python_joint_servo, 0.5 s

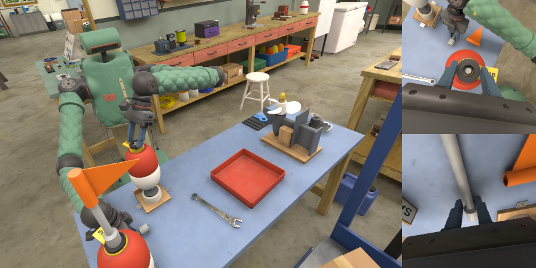R joints 67 8 -35 51 -123 105 103, 1030 -74 26, -8 32 -94, -97 -24 0, 26. L joints 98 33 -77 90 -82 78 -2, 876 29 320, 23 -42 -88, -88 -48 0, 46. Torso joints 454. Base. Camera 1565 40 776, -77 27 -57, 39 92 -9
right.servo_j([1.175, 0.144, -0.612, 0.885, -2.146, 1.825, 1.798])
right.gripper.move(0.026)
left.servo_j([1.718, 0.573, -1.349, 1.574, -1.432, 1.361, -0.040])
left.gripper.move(0.046)
torso.move(0.454)
base.move(0.000, 0.000, 0.000)

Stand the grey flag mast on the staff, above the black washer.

right.servo_j([1.163, 0.133, -0.596, 0.883, -2.174, 1.823, 1.799])
right.gripper.move(0.010)
left.servo_j([1.707, 0.576, -1.353, 1.581, -1.441, 1.350, -0.039])
left.gripper.move(0.042)
